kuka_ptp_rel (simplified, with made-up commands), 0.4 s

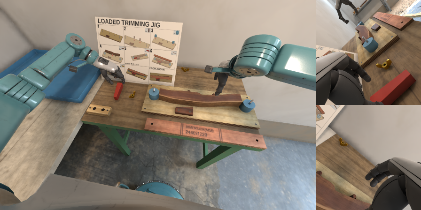R joints 99 41 -89 114 50 -86 82, 552 -165 137, 1 -4 -100, 99 -14 2, 69, tips 15 6 124, 24 93 126, 6 87 125. L joints 71 40 -50 52 105 -84 -83, 586 294 47, 1 -14 -99, -10 99 -14, 30, tips 15 -16 124, 15 -78 125, 6 -43 74. Torso joints 234. Base. Camera 170 12 488, 57 10 -82, 17 -99 0

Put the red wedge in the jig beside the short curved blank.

R: PTP_REL {A1 -0.44, A2 3.31, A3 0.40, A4 0.99, A5 -0.04, A6 1.33, A7 -1.93}
R: GRIP(68.8)
R: SET_index({index_x 0.0, index_y -3.8, index_z 0.1})
R: SET_middle({middle_x 1.1, middle_y 1.0, middle_z 0.1})
L: GRIP(29.9)
